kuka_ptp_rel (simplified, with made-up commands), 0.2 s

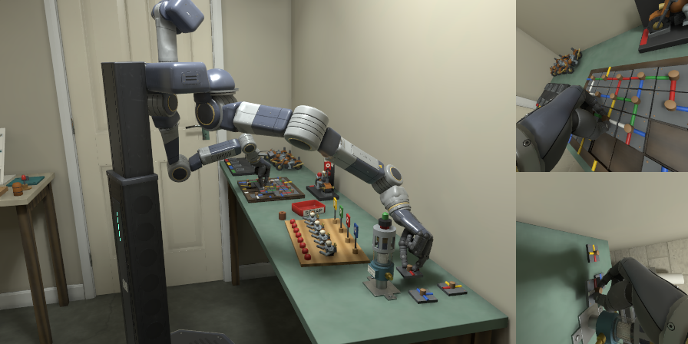R joints 70 83 -124 54 56 -68 72, 362 -688 51, -46 -12 -88, 25 -97 0, 2, tips 15 35 124, 16 59 125, 7 45 65, -10 43 57, -21 41 52. L joints 33 24 -55 90 -10 -79 45, 538 205 36, 0 7 -100, -92 -38 -3, 3, tips 15 -34 125, 16 -58 126, 7 -45 64, -10 -42 58, -22 -41 52. Torso joints 611. Base. Camera -519 -1276 566, 55 79 -25, 82 -58 -2

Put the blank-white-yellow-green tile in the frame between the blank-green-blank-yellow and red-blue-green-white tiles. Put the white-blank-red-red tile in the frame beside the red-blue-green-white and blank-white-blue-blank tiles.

R: PTP_REL {A1 -0.05, A2 -0.04, A3 0.01, A4 -0.11, A5 0.02, A6 0.02, A7 -0.05}
R: GRIP(0.0)
L: PTP_REL {A1 -0.76, A2 0.27, A3 -0.03, A4 -0.53, A5 -0.17, A6 -0.12, A7 0.67}
L: GRIP(0.0)
